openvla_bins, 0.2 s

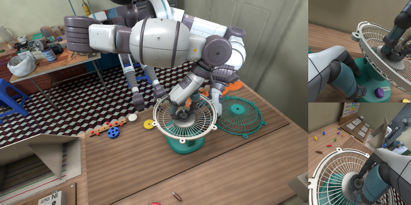R 113 42 596, 13 67 73, -93 33 -13, 31, tips 22 22 154, 22 91 155, 9 56 79. L 186 81 706, -70 60 39, -35 -76 55, 18, tips 21 -31 153, 22 -85 155, 9 -54 93. Base. Camera 1454, -13 -67 -73

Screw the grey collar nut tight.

128 127 127 127 127 126 66 128 128 128 128 129 128 128 128 128 128 128 128 128 128 128 61 128 128 128 128 128 128 128 128 128 128 128 128
